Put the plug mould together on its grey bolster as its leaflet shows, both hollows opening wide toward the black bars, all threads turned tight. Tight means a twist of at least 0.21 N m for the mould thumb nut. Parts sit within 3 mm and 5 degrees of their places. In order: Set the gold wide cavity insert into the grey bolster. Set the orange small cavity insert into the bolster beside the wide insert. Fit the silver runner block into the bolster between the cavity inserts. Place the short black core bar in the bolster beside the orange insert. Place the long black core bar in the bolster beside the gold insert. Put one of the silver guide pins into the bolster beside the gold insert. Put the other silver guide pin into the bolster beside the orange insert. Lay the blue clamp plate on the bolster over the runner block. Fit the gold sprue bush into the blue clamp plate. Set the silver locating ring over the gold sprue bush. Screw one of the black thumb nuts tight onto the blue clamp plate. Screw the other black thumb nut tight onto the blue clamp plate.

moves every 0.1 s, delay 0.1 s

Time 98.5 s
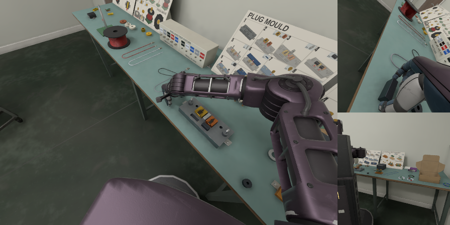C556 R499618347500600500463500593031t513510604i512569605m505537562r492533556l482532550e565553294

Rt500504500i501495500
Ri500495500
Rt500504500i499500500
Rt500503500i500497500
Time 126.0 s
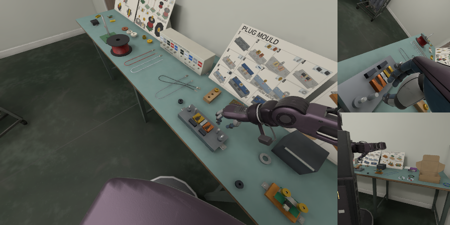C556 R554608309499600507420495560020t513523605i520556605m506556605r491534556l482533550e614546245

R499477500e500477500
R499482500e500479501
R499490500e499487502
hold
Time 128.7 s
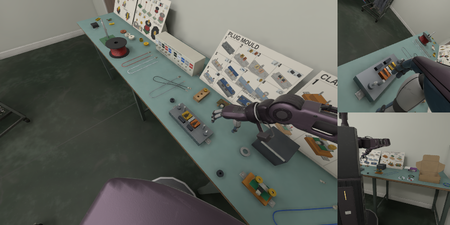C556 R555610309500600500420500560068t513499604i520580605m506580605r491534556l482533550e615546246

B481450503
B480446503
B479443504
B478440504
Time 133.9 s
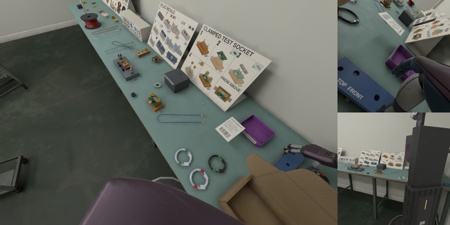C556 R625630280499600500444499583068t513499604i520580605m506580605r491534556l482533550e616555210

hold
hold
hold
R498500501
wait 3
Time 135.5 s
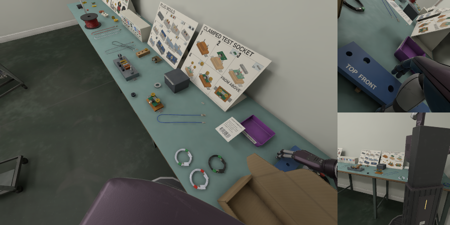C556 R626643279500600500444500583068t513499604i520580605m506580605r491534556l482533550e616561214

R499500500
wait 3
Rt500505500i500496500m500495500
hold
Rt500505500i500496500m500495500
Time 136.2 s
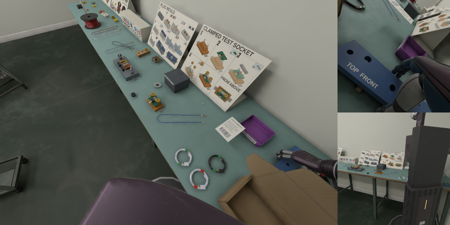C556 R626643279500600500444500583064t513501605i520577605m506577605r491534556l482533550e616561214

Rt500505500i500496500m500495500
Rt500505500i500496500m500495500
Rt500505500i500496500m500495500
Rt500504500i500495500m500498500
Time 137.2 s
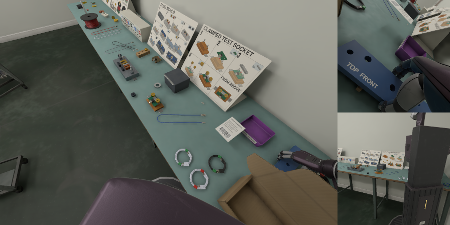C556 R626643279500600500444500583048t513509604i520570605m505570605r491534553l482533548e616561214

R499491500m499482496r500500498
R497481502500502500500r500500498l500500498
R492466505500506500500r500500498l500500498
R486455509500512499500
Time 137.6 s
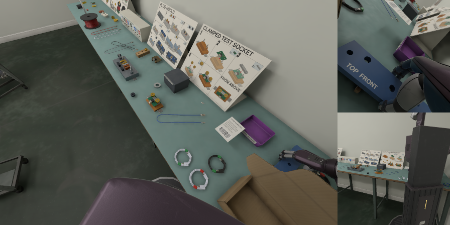C556 R625638279500600499447501585048t513509605i520570605m505570606r492534551l482533546e615558211

R480446512500518499500m500483495r500500498l500501498
R476446515501522500500
R473451517501524500500
R472461517500525501500r500501499l500501499
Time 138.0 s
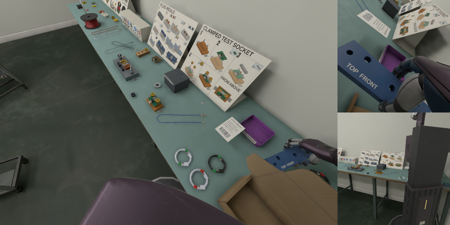C556 R617619285501600499473501596048t513509605i520570606m506570606r492534549l482534544e614552202

R473468518500526501500
R473474518500526500500
R473478518500526500500
R473481517500525500500r500501499e505496522
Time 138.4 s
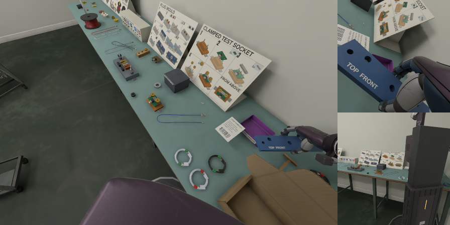C556 R606609293501600498509501600048t513509605i520570606m506570606r492535548l482535543e615551205

R474482517501524500500e506494527
R479484514501521500500e503494526
R485488509501515500500e502497520
R491491504501509500500e501498512
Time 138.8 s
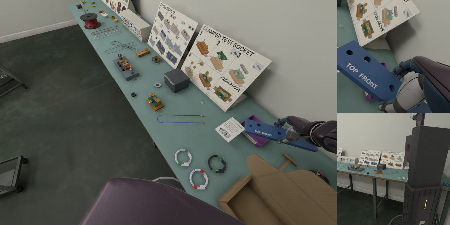C556 R598604298501600499537501593048t513509605i520570606m506570606r492535547l482535543e617549215

R495493501e500499504
Re500499501
hold
hold
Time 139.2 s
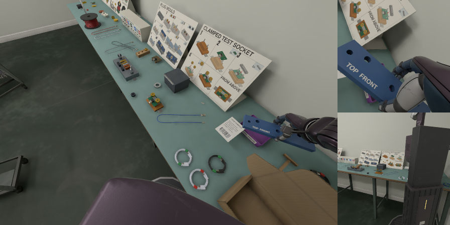C556 R597604299500600500540500592048t513509605i520570606m506570606r492535547l482535543e617549217

hold
hold
R498496498
hold
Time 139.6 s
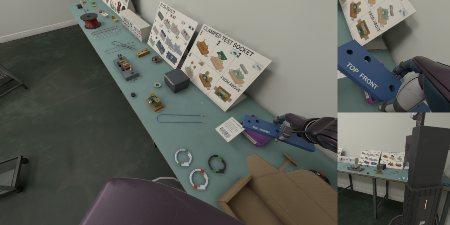C556 R597604299500600500540500592048t513509605i520570606m506570606r492535547l482535543e617549217

hold
hold
R498495499
B500502499
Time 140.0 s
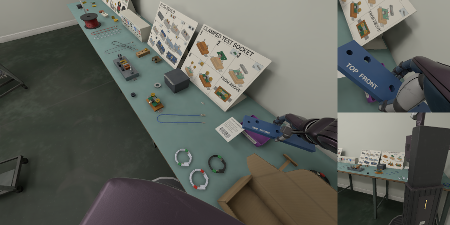C556 R597604299500600500540500592048t513509605i520570606m506570606r492535547l482535543e617549217

B501506498
B502511497
B502515496
B502519495
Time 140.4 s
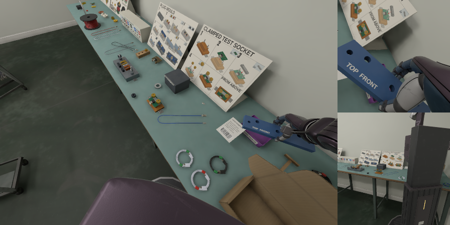C556 R597604299500600500540500592048t513509605i520570606m506570606r492535547l482535543e616549217

B503524493
B504528492
B504532491
B504536490
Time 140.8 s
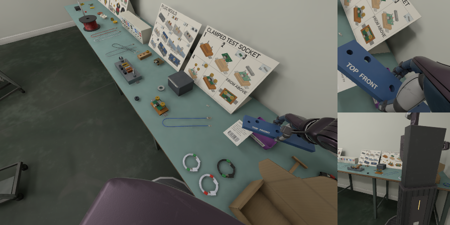C556 R597604299500600500540500592048t513509605i520570606m506570606r492535547l482535543e616549217

B505539489
B506542488
B507546487
B507550485
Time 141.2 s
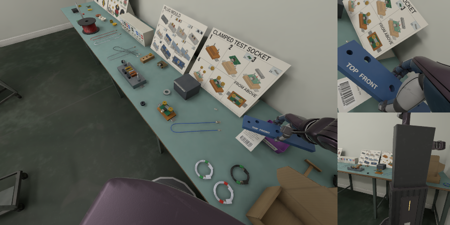C556 R597604299500600500540500592048t513509605i520570606m506570606r492535547l482535543e616549217

B507554484
B508556484
B508559484
R499496499 B509562482
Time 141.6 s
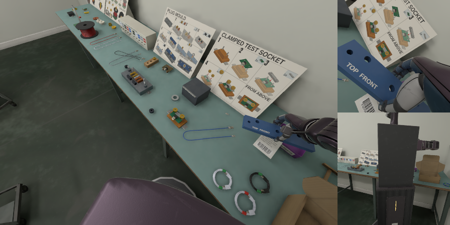C556 R597604299500600500540500592048t513509605i520570606m506570606r492535547l482535543e616549217

B509564481
B510567481
B510569480
B510571480
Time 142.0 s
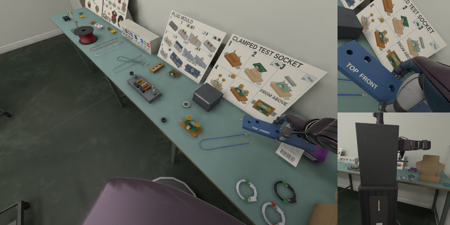C556 R597604299500600500540500592048t513509605i520570606m506570606r492535547l482535543e616549217

B510572479
B510574479
B511574479
B511575479
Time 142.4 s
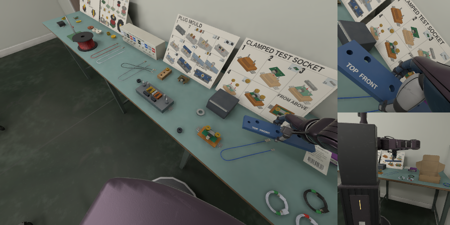C556 R597604299500600500540500592048t513509605i520570606m506570606r492535547l482535543e617549217

B511575478
B511575478
B511575478
B511576478
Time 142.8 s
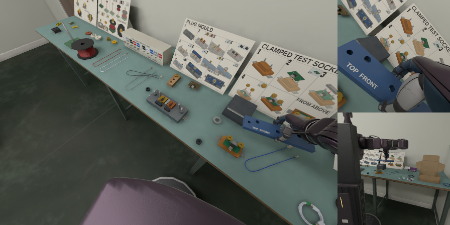C556 R597604299500600500540500592048t513509605i520570606m506570606r492535547l482535543e617549217

B510575478
B510574479
B511574479
B511573479
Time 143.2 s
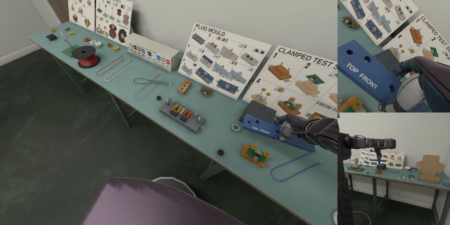C556 R597604299500600500540500592048t513509605i520570606m506570606r492535547l482535543e617549217

B510570480
B510569480
B509567481
B509565481
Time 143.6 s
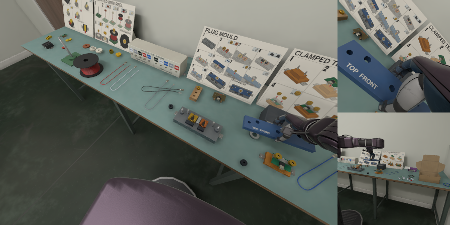C556 R597604298500600500540500592048t513509605i520570606m506570606r492535547l482535543e617549216

B509563482
B508560483
B508557484
B508555484
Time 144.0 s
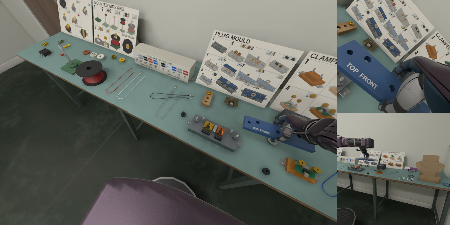C556 R597604298500600500540500592048t513509605i520570606m506570606r492535547l482535543e617549216

B507551485
B506548486
B506544488
B506541489
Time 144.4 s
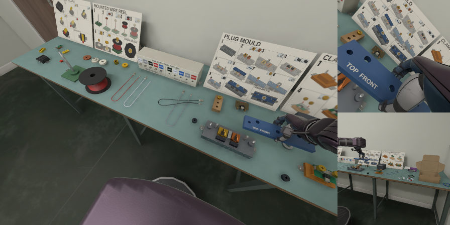C556 R597604298500600500540500592048t513509605i520570606m506570606r492535547l482535543e617549216

B505537489
B504533490
B504528492
B503525493
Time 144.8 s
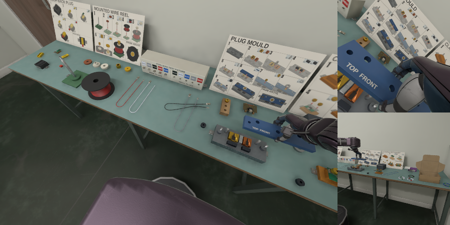C556 R597604298500600500540500592048t513509605i520570606m506570606r492535547l482535543e617549216

B503521494
B502516495
B502511497
B501508498
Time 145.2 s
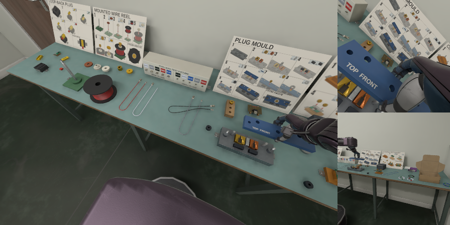C556 R597604298500600500540500592048t513509605i520570606m506570606r492535547l482535543e617549216

hold
hold
hold
hold
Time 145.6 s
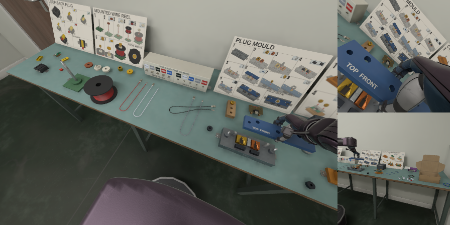C556 R597604298500600500540500592048t513509605i520570606m506570606r492535547l482535543e617549216

hold
hold
R495501501
R492509502
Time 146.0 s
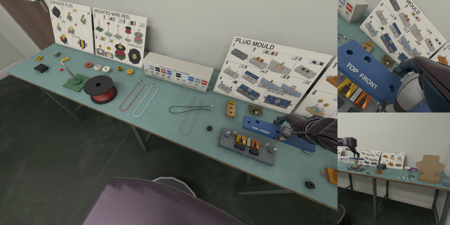C556 R597605299500600500540500592048t513509605i520570606m506570606r492535547l482535543e617549217

R488521505
R485530507
R485534507
R488532504
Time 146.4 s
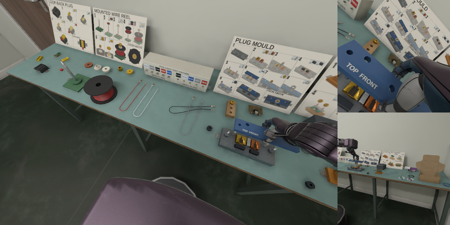C556 R592617301500600499540500592048t513509605i520570606m506570606r492535547l482535543e617554224

R493522501
R496512499
R498502499
Rt503533491i498484498r500501499
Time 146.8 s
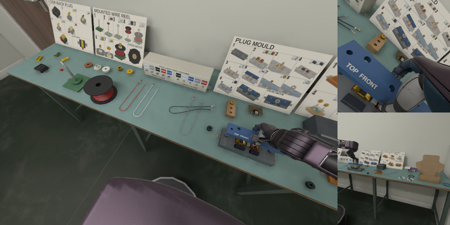C556 R591625302500600500540500592048t513509605i520570606m506570606r492535547l482535543e616558227

hold
hold
R499498500500500499500
R499501500499500498500
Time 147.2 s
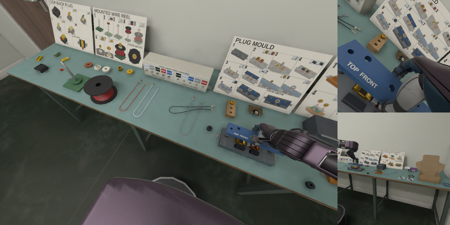C556 R591626302501600500540500592048t514509605i519570606m505570606r492536547l482535543e616558227

R499503500
R498502500
R498500499
R498498499
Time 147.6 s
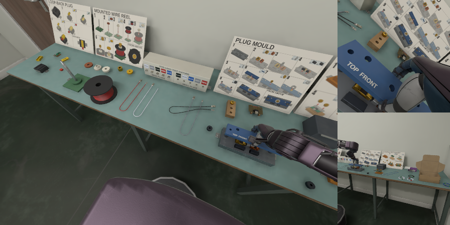C556 R591628302502600499540500592048t514509605i519570606m505570606r492536547l482535543e616559228

R500497500
R500497501e500496502
R499498499
R497497497t501533492
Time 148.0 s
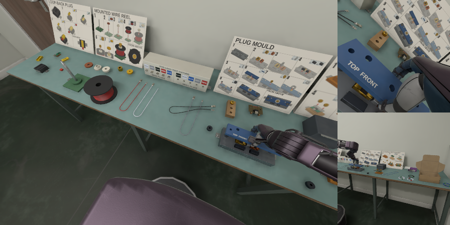C556 R591629303502600499540500592048t514509605i519570606m505570606r492536547l482535543e616559229

R497496498
R497496501
R497497501
R497497498
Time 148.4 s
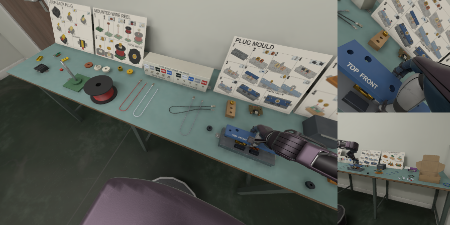C556 R591630303502600499540500592048t512509605i519570606m505570606r492536547l482535543e616559229

R498497497
R499497499
hold
hold
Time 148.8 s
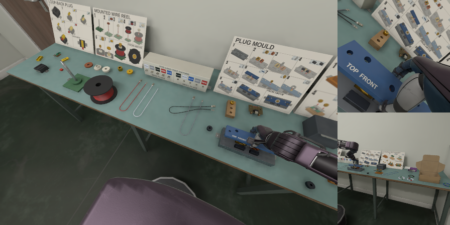C556 R591630302502600499540500592048t513509605i519570606m505570606r492536547l482535543e616560229

hold
hold
hold
hold
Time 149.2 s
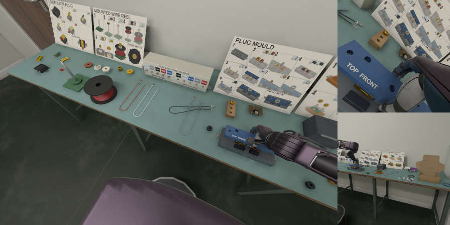C556 R591630302502600499540500592048t513509605i519570606m505570606r492536547l482535543e616560229

hold
hold
R500495500
R500496501500499500500
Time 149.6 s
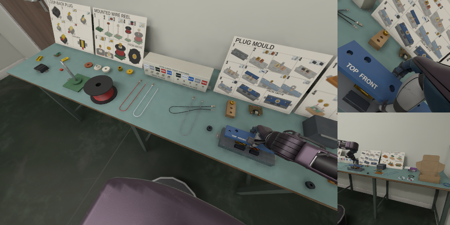C556 R591630302502600499540500592048t513509605i519570606m505570606r492536547l482535543e616560229

R499496499
R498497497
R497497499
R497497502
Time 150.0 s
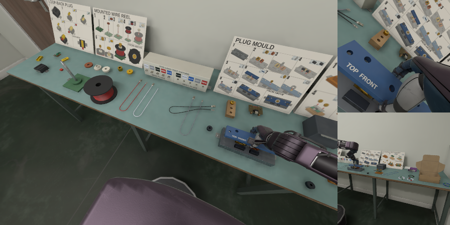C556 R591631302502600499539501592048t513509605i519570606m505569606r492536547l482535543e616560229

R497497500
R497497497
R499497498
R501496501t501533491
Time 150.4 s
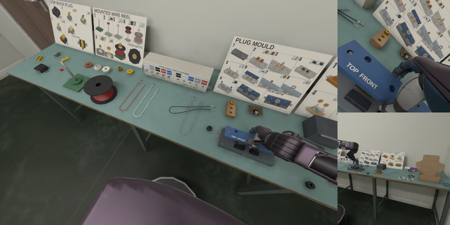C556 R591631302502600499539501592048t513509605i519570606m505569606r492536547l482535543e616560229

R500496499
R498496497
R498497499
R498497502
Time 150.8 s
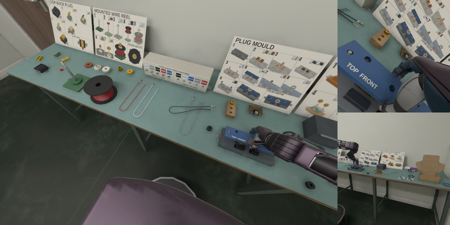C556 R591632302502600499539501592048t512509605i519570606m505570606r492536547l482535543e616560229

R497497501
R497497498
hold
R499497499
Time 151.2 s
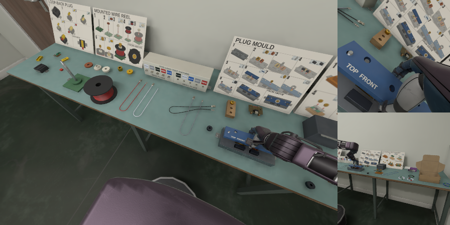C556 R591632302502600499539501592048t512509605i519570606m505570606r492536547l482535543e615561229

hold
hold
hold
R499497499
R499499499500501500500
